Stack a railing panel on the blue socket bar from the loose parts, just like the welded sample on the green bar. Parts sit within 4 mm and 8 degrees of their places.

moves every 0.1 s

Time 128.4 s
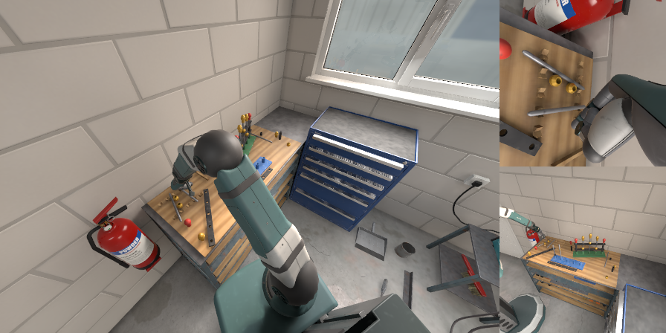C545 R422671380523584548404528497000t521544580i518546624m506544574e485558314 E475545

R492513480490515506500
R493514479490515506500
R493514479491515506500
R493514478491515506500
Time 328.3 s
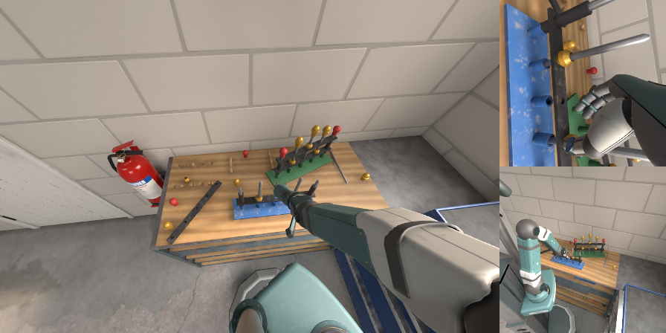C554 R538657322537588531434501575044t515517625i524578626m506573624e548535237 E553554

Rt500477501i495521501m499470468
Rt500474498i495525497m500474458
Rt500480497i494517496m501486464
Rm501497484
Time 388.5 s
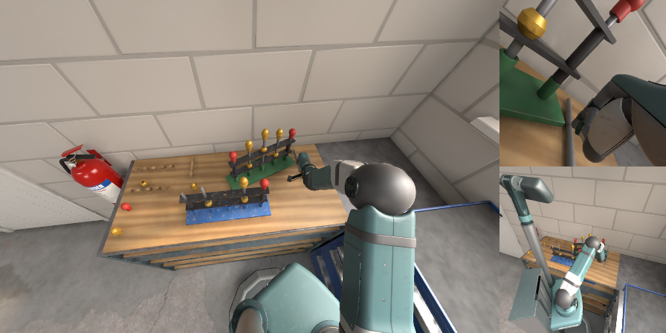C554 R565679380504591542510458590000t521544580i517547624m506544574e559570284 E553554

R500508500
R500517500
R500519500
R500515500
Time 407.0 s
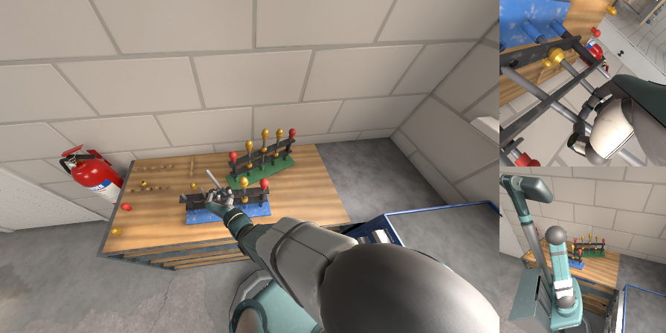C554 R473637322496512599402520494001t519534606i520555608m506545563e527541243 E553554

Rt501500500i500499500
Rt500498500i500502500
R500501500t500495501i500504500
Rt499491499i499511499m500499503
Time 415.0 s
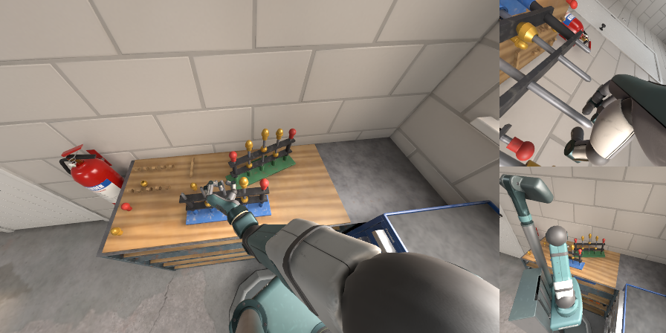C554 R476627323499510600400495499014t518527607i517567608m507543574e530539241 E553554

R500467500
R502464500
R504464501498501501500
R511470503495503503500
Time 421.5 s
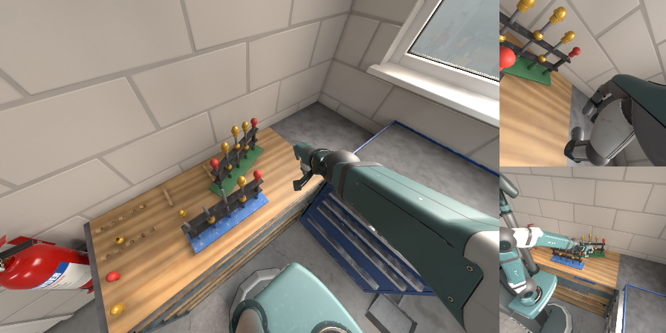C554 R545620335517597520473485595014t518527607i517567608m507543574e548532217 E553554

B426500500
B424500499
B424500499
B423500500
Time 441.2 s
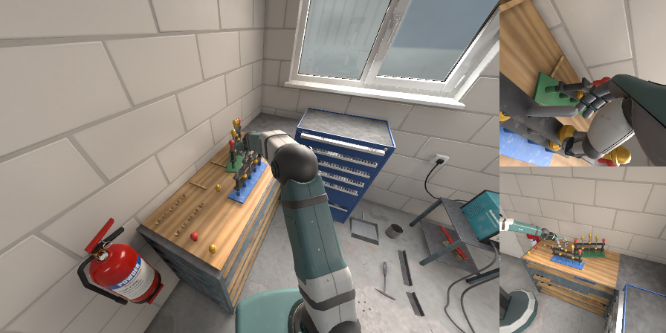C541 R496642434532587537424500566044t515517624i524576625m506576625e526563319 E497541

R491484503498501502500i500502500
R482489506495502503500
R471496508492504506500
R464502506491506508500
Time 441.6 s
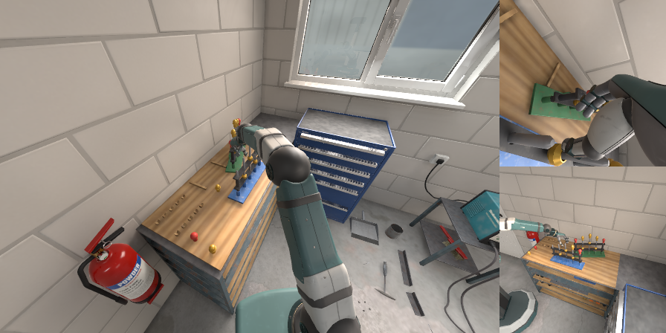C541 R489638436529591530427501568046t515516624i524577625m506577625e523566322 E497541

R460511497491508510500
R460520488492509511500
R462526481493510511500
R464529477493510511500
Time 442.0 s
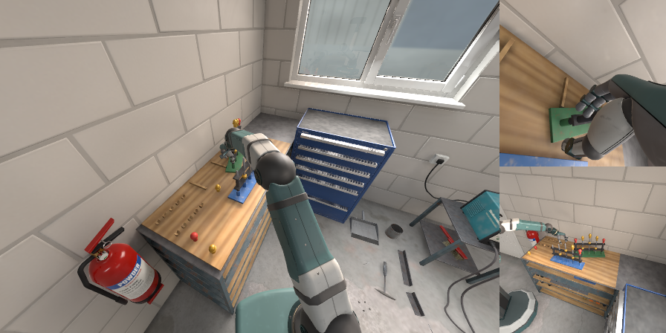C541 R470647430517598514437500578046t515516624i524577625m506577625e516572324 E497541

R467532475493509510500
R469535476494509509500
R472537477495508509500
R475537478495507508500
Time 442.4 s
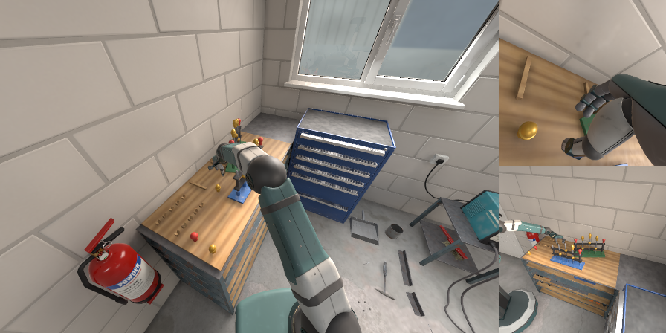C541 R458662420505600504448499585046t515516624i524577625m506577625e511574323 E497541

R481533482496505506500
R486527487497503504500
R492521493
R497518497
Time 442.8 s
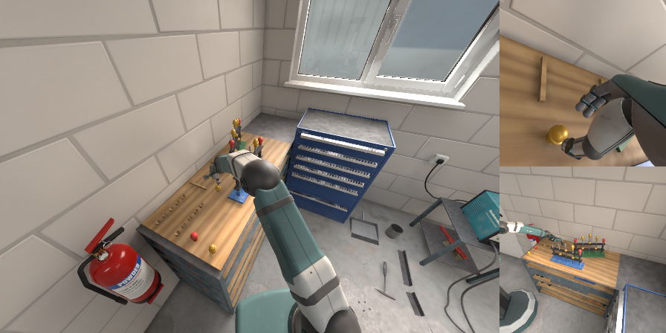C541 R453673416500600500451500587046t515516624i524577625m506577625e507578324 E497541

R500510499
hold
hold
hold
R499509501
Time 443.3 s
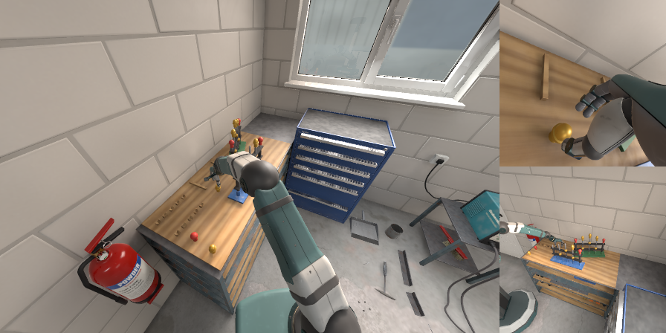C541 R453675415500600500451500587046t515516624i524577625m506577625e507579325 E497541

R499520501500501501500
R500529501
R501532500t500505500i500495500m500495500
R500527500
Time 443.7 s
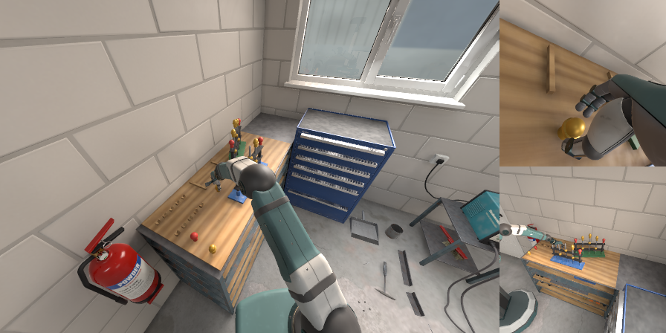C541 R452686416500600500452500588045t515517624i524576625m506577625e506584327 E497541

R500519500t500505500i500495500m500495500
R500509500t500504500i500495500m500495500
Rt500504500i500495500m500495500
R500500500i500495500m500495500
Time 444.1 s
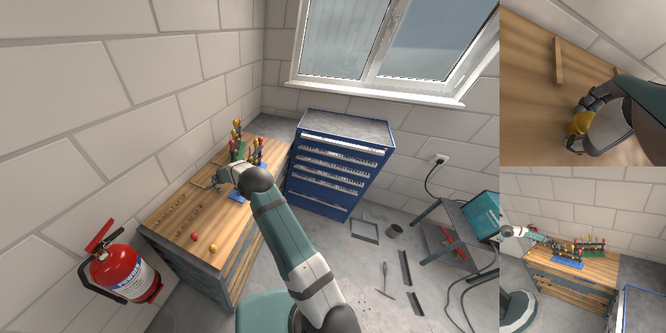C541 R452691416500600500452500588032t516523624i524570625m506570625e505588329 E497541

Rt499504500i500495500m500495500
Rt499504500i500495500m500495500
Ri500495500m500495500
Rt500504500i500495500m500495500
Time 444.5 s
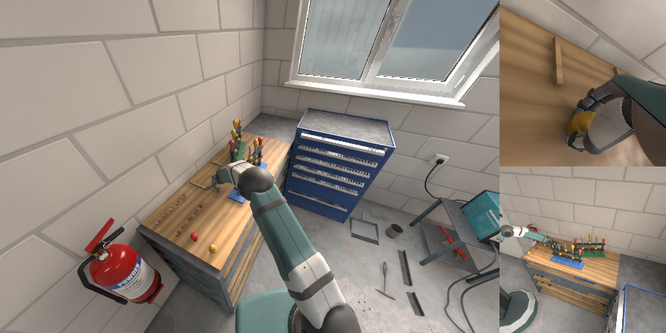C541 R452691416500600500452500588023t515526624i524564625m506564625e505588329 E497541

Rt500499500i500495500m500495500
Ri500495500m500495500
Ri500494500m500495500
Ri500494500m500499500
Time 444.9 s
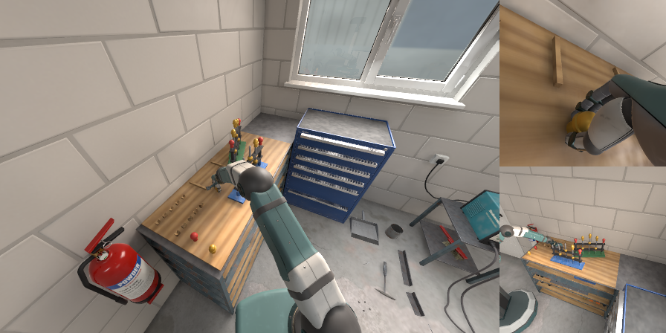C541 R452691416499600500452500588019t515525624i524559626m506559626e505588329 E497541

Rt500502500i500497500m500499499
R501498499t501509498i499497498m500496498
R500489500t502515496i498495497m500494497
R500478501t501513497
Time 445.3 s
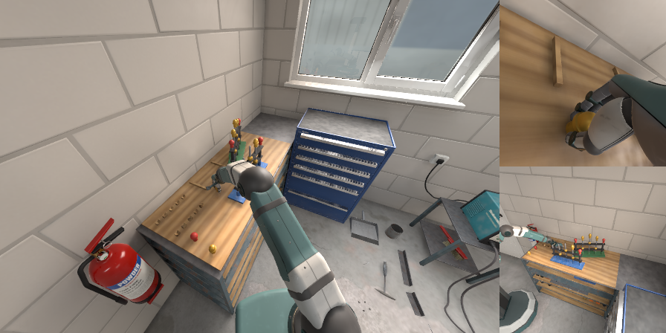C541 R452689415500600500452500588015t515527624i524557625m506557625e505587328 E497541

R503464502t501513497i498493497m500494497
R509456504500501500500
R517452509500503500500t501514497i498492497m499493497
R524453513500504500500t501516496i498491497m499492497
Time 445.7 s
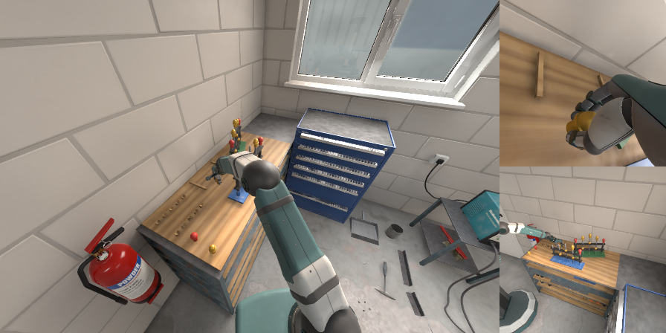C541 R456673418499600501454499589014t515528624i524557625m506557625e509578325 E497541

R528453515500505500500t502517495m499492496
R530454515500505499500
R531454516500505499500
R531455516500505500500
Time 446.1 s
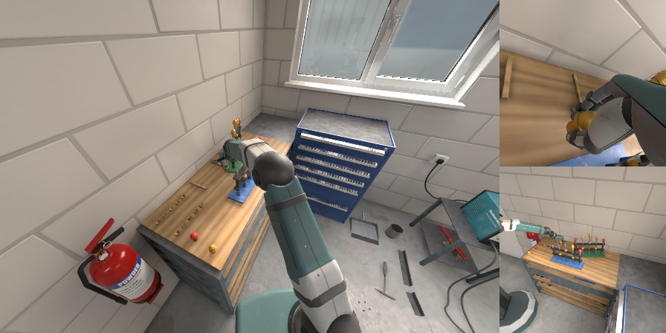C541 R468653424500600501460499592013t515529624i523557626m506557625e516570323 E497541

R531455516500505500500
R532455516500505500500
R533456516500505500500
R535458517500506500500
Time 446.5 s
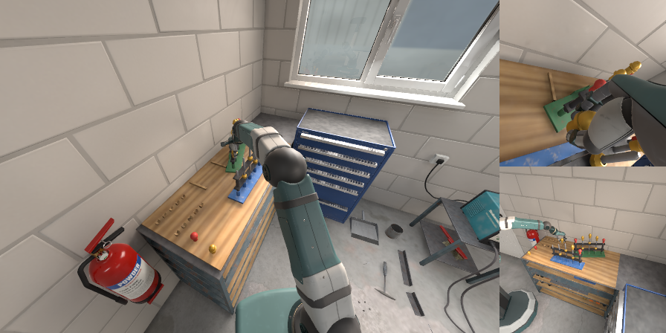C541 R481635431500600501467499595013t515529624i523557626m506557625e522567322 E497541

R536461517500506500500t501516495i498490496
R537466516499506500500
R534476513499506500500
R528486510499505500500
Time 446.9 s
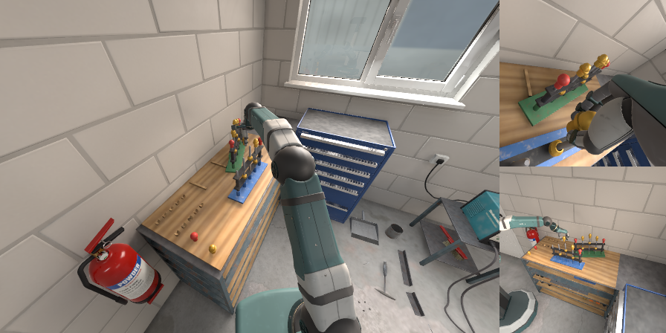C541 R495621437500600500476500597013t515529624i523557625m506557625e527567324 E497541

R517499506
R508507503
R503507501
hold
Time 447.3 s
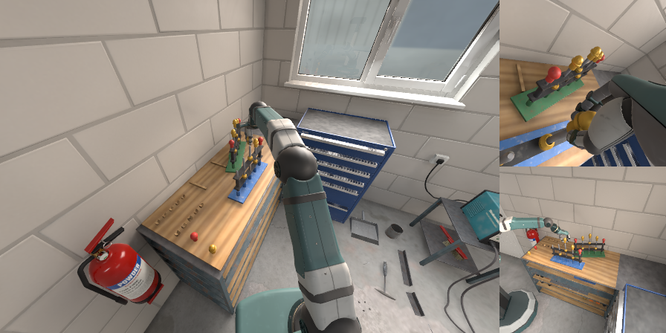C541 R500622439500600500478501598013t515529624i523557625m506557625e528568325 E497541

hold
hold
R500500499502499499500
R500501498504497498500
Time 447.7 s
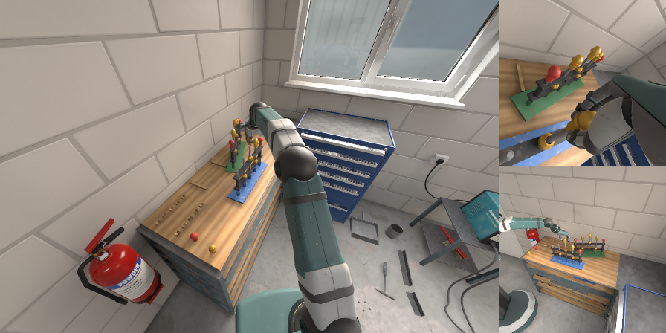C541 R500622439501600501478500597013t515529624i523557625m506557625e529568324 E497541

R500502498505496498500t500516496m500492497
R499502499504496498500
R499504499503497498500
R500506499503497498500
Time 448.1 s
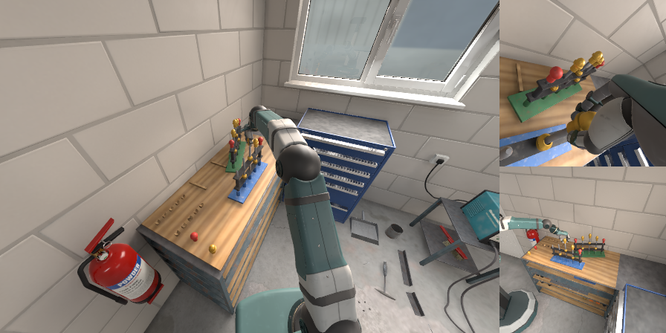C541 R500623439503600506473495596013t514529624i523557625m506558626e529565322 E497541

R500508499
R500509499
R500511500
R500510500
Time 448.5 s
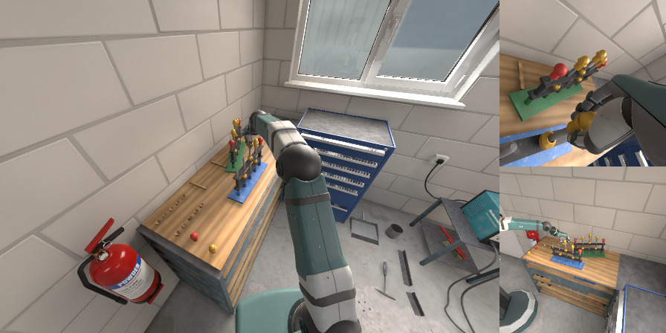C541 R500628439504600508471493595013t513529624i523557625m506558626e529565322 E497541

R501506500
R501502499
Rt503516496i499491497m500491496
hold
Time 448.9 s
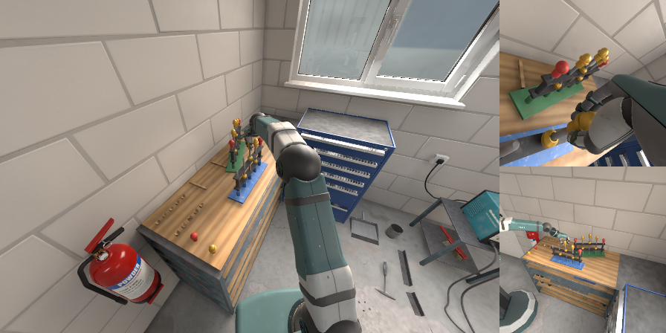C541 R500630439504600508471493595013t513529624i523557625m506558626e529565322 E497541

R500501500t502512497i499493498m500493497
Rt500504499i499498499m500498499
Rt499499500i499501500m499501500
Rt499497500i500503500m499503500
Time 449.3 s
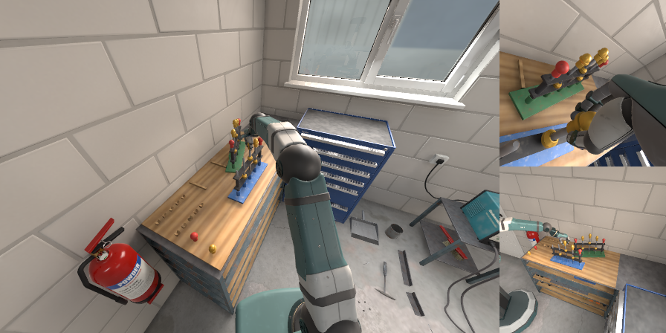C541 R500630439504600508471493595015t514528624i524557625m506559626e529565322 E497541

Rt500495500i500505500m499505500
R500500500t501484499i501521499m500519499
Rt501487500i500518500
Rt501494500
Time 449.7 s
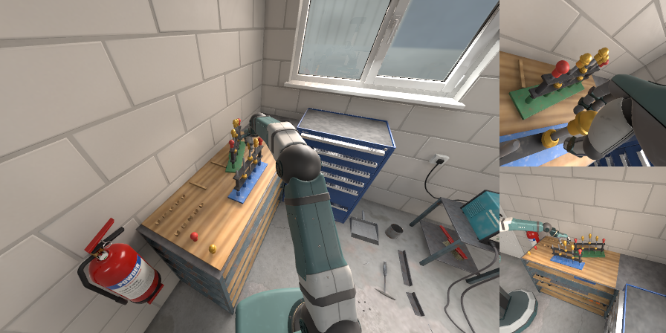C541 R500630439504600508471493595036t514519624i524569625m505570626e529565322 E497541

Rm501504500
Rt501502500
R499499500
R493498498500499500500
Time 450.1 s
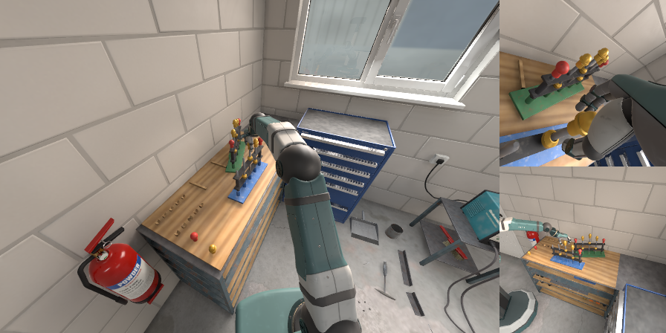C541 R500630439504600508471493595046t515516624i524577625m506578625e529565322 E497541

R486498496500498500500
R484497496500497500500
R486497496
R492498497500499500500
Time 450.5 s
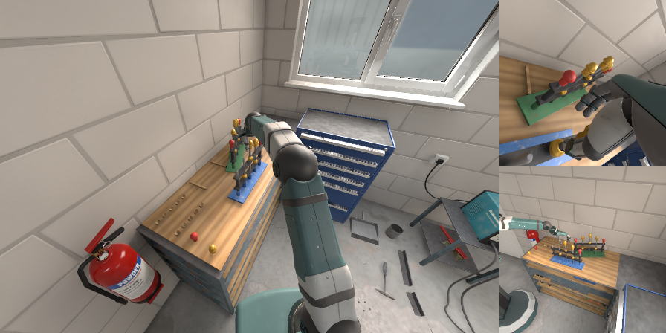C541 R493629437504600508468493594046t515516624i524577625m506578625e527565322 E497541

hold
hold
hold
R500493500t500499500i500501500m500501500
R499486498
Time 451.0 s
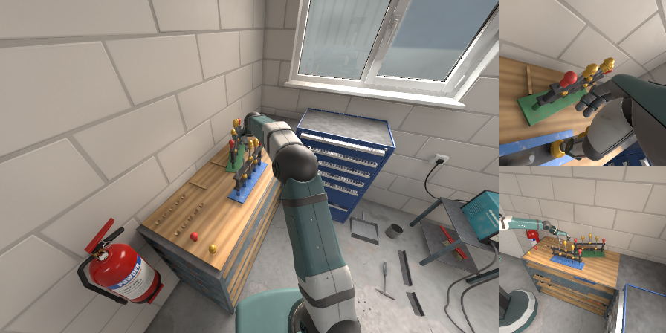C541 R493628437504600508467493594047t515516624i524577625m506578625e527565321 E497541

R493490490500498500500
R485500479500497500500
R478510468500495500500
R473515460500494500500
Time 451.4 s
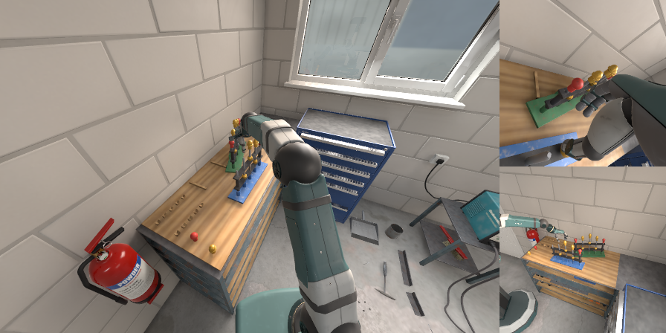C541 R488627429503600509463493593048t515515624i524578625m507578625e526559315 E497541

R470518456499493500500
R469520454499493500500
R470521454499493500500
R471521454498494500500
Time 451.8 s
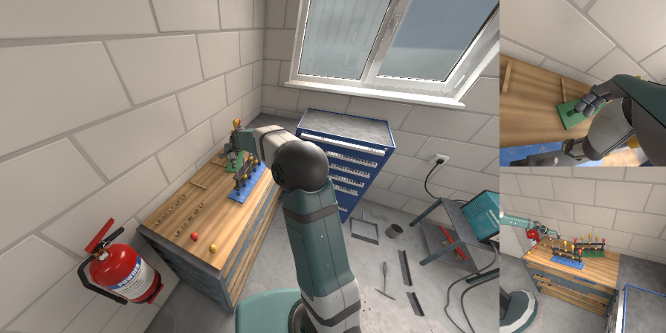C541 R476635410502600509454493589048t515515624i524578625m507578625e523552306 E497541

R472522454498494500500
R472523454498493500500
R472523454498493500500
R472523454498493501500
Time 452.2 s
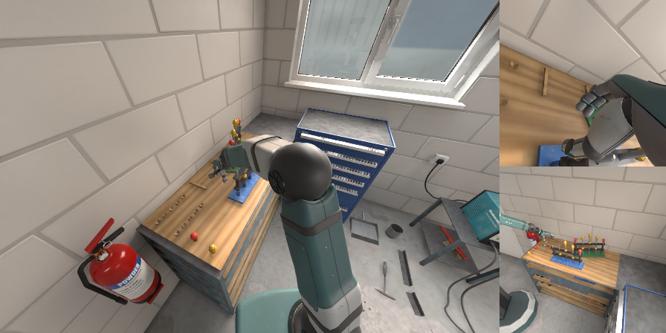C541 R466643393502600507447495584048t515515624i524578625m507578625e521549299 E497541

R472523454498493501500
R472523454497493500500
R473523454497492500500
R473524453498492500500
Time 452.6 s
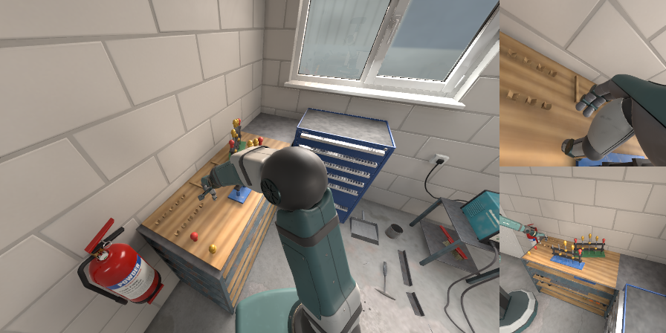C541 R454654372500600504437497578048t515515624i524578625m507578625e517548294 E497541

R473524453498491500500
R473524453498491500500
R473524454498491500500
R475524456498492500500
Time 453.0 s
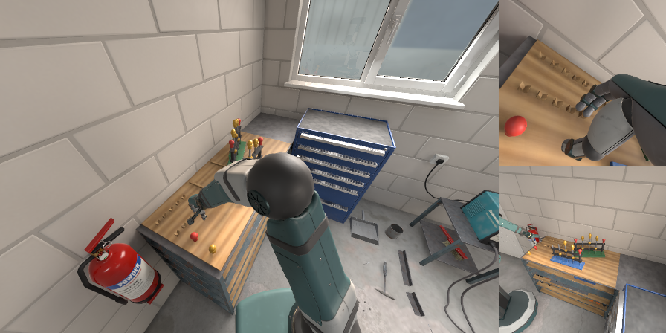C541 R444664353500600502427499569048t515515624i524578625m507578625e511549291 E497541

R479521463498493501500
R484519472499495501500
R491517484
R496516493
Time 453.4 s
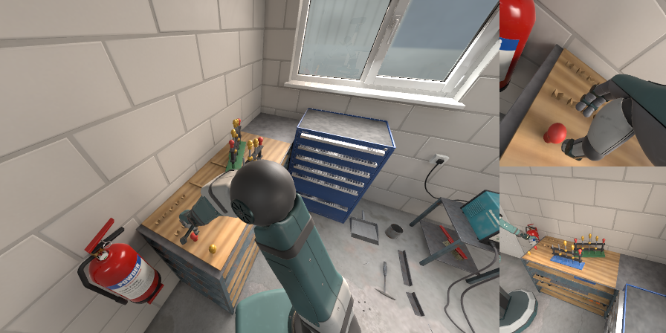C541 R437672342500600501423499563048t515515624i524578625m507578625e505552291 E497541

R499511498
R499504499
hold
hold
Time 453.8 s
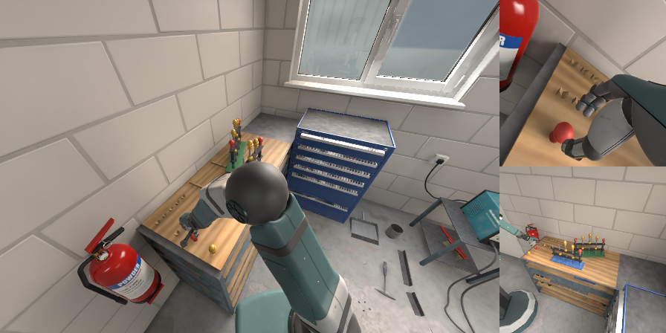C541 R437676341499600500422499563048t515515624i524578625m507578625e504553292 E497541

R500506500500499499500
R500514500
R500520500
R500521501t500505500i500495500m500495500
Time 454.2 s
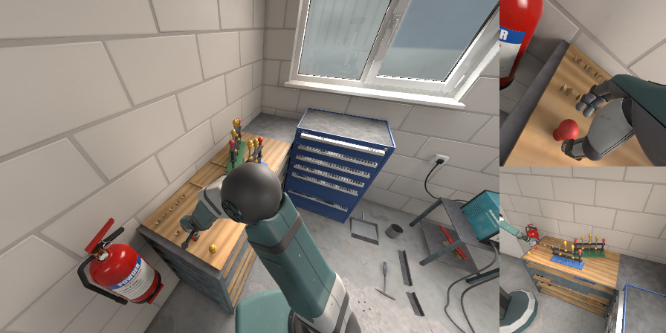C541 R437681340500600500422500562048t515515624i524578625m507578625e501556294 E497541

R501518500
R501513500i500495500m500495500
R500506500t500504500i500495500m500495500
Ri500495500m500495500
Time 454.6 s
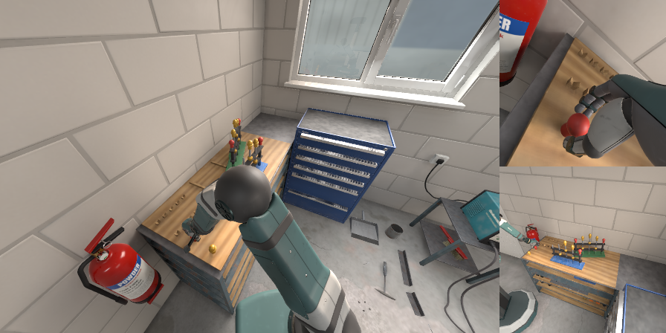C541 R437686341500600500422500562037t515520624i524572625m506573625e498559296 E497541

Rt500503500i500495500m500495500
Rt500503500i500495500m500495500
Rt500503500i500495500m500495500
Rt500504500i500495500m500495500
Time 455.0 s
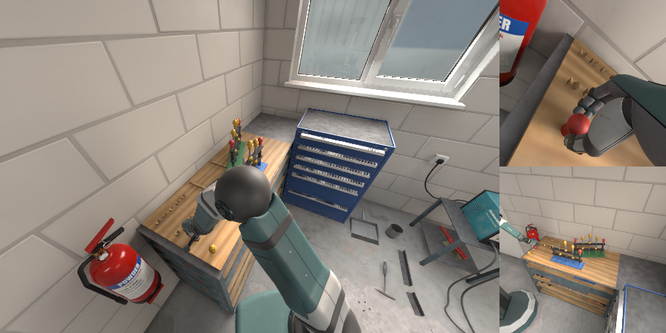C541 R437686341500600500422500562028t515523624i524566625m506566625e498559296 E497541

Rt500499500i500495500m500495500
Rt500503499i500498499m500499499
R500498500t501510498i499496498m500496498
R501490500t502519496i499494498m500494497
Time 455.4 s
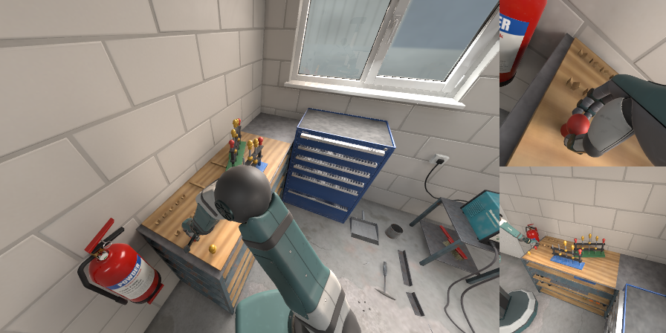C541 R437686341500600500422500562026t515523624i524564625m506564625e498559296 E497541

R501479501t502519496i498493498m499493497
R504473505500501500500i499491498m499491497
R508470510500503500500t501517496
R516468521500506500500i499490497
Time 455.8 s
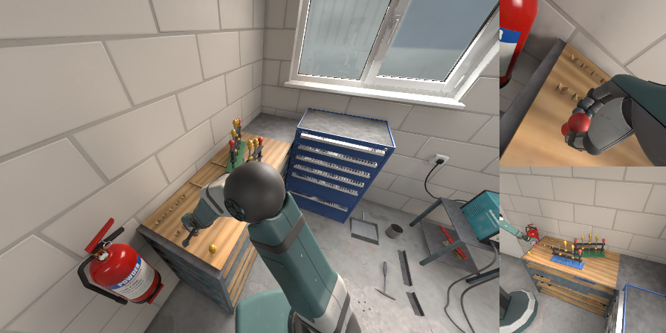C541 R438678342500600500423500563023t516526624i524564625m506564625e504553293 E497541

R522467530500508500500
R527467536500509500500
R528467539500510500500
R529467539500510500500
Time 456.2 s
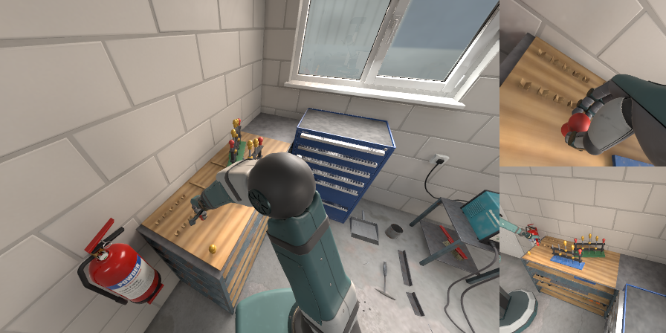C541 R448663356500600500432500573022t515526624i524563625m506564625e514548292 E497541

R530468539500510500500
R530467540500509500500
R530467540500509499500
R530468539500509499500
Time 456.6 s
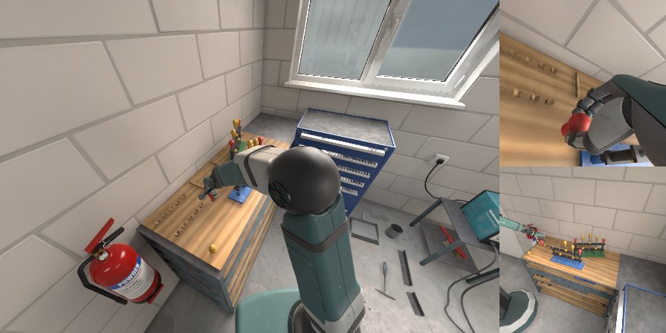C541 R460649372500600500443500582022t515526624i524563625m506564625e521546292 E497541

R530469539500509500500
R531470540500509500500
R531471540500509500500
R532474541501508500500
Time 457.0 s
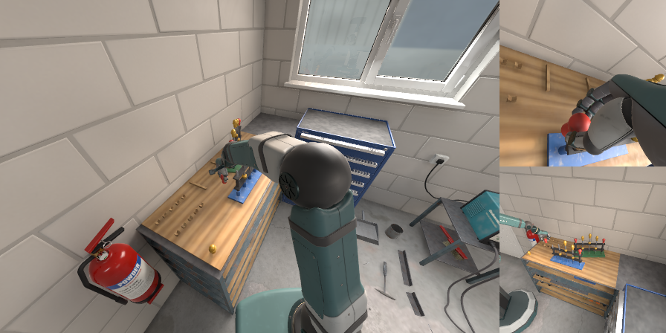C541 R472637389500600499454501589022t515526624i524563625m506564625e525546294 E497541

R531478539501508500500
R527486533500507500500
R522492526500505500500
R514502516
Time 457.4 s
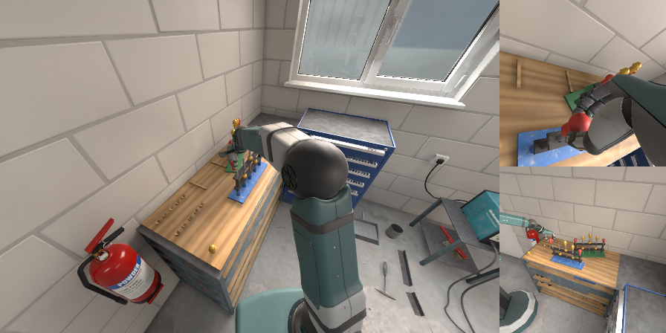C541 R482630403500600499464501593022t515527624i524563625m506564625e527548300 E497541

R507508508501501500500
R503507502
hold
hold
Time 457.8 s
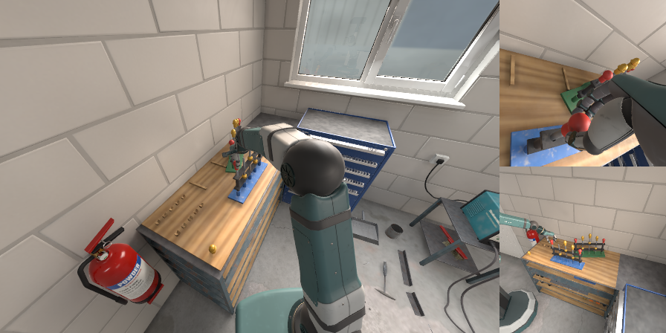C541 R484633405500600500464500593022t515527624i524563625m506564625e527549301 E497541

hold
R501503500502499499500
R501506499503498499500
R500508499503498499500
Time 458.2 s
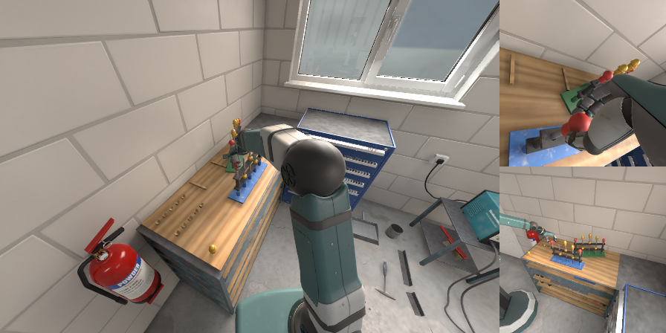C541 R484634405501600502463499593022t515527624i524563625m506564625e527549301 E497541

R500508499
R500510500t500517495
R500510500500500500500
R499509500
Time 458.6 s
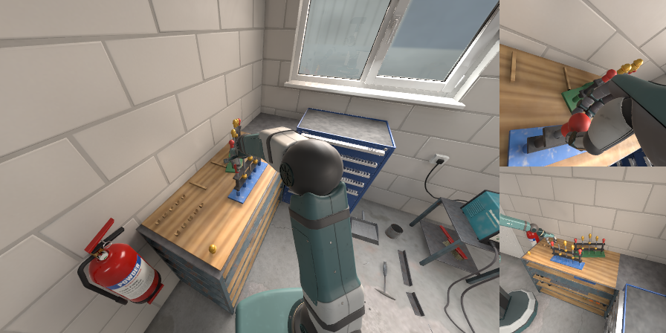C541 R484638405501600503462497592022t515527624i524563625m506564625e527550302 E497541

R499507500
R500505500
hold
hold
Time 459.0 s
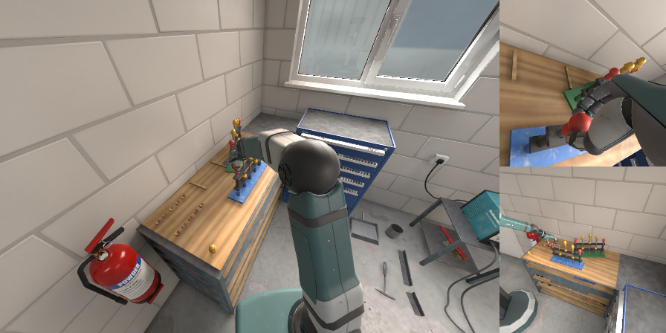C541 R484641405501600503462497592021t514527624i524563625m506564625e526550303 E497541

hold
Rt501508498i499496499m500495498
Rt500499500i500499500m500499500
Rt500498500i500502500m500502500
Rt500497500i500504500m500505500
Rt500491500i500513500m500513500
Rt501488500i500515500m500515500
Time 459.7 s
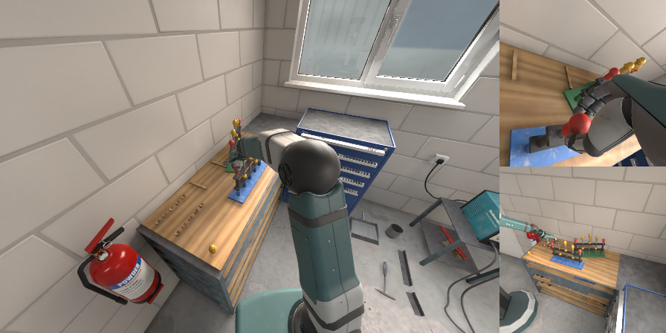C541 R484641405501600503462497592028t514524624i524566625m506567625e526550303 E497541

Rt501492500i500511500m500510500
Rt501497500m500503500
hold
Rt500501500i499500500
R498496498500499500500
